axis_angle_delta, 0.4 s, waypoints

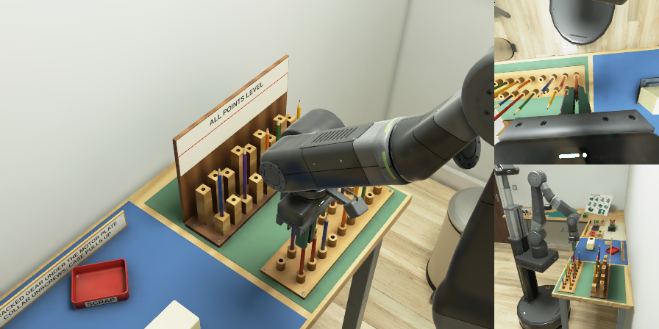R 395 5 123, 0 1 -100, -23 97 1, 6. Base. Camera -34 456 890, 57 -44 -69, -61 -79 -1

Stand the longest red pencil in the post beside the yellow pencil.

position: 0.0 0.0 2.0; rotation: -0.85 -0.19 -0.50 0.5; gripper: 0.0
base: -0.1 0.0 0.0
